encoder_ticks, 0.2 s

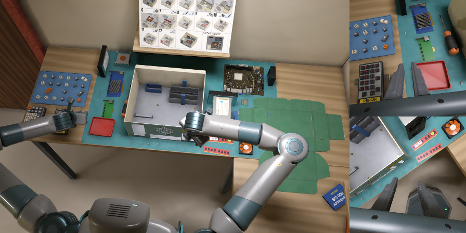R joints 102 42 -94 126 -92 87 -52, 527 -167 1085, 19 0 -98, -67 -73 -13, 50. L joints 104 64 -122 119 -130 53 -108, 643 378 980, 57 0 -82, 0 -100 0, 18. Torso joints 762. Base. Camera -39 -168 2401, 45 6 -89, 12 -99 -1
3208,2522,981,3482,1005,3037,1454,50,3231,2779,657,3405,570,2653,814,18,762,0,0,2048

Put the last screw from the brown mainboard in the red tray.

3209,2630,981,3467,1066,3060,1436,50,3231,2779,657,3404,569,2654,815,18,762,0,0,2048
